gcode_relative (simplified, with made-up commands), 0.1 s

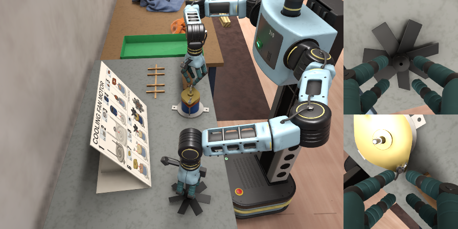R 389 -58 123, 0 0 -100, 70 -71 -1, 13, tips 19 -15 131, 19 14 131, -19 15 131, -19 -15 131. L 512 425 62, 0 0 -100, -49 -87 0, 32, tips 19 24 131, 19 -24 131, -19 -24 131, -19 24 131. Base. Camera 623 884 866, -10 -70 -70, -99 17 -3

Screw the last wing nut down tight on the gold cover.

T1 G91 G1 X3.8 Y-0.7 Z0.2 A0.2 B-0.1 C12.3 S14.0
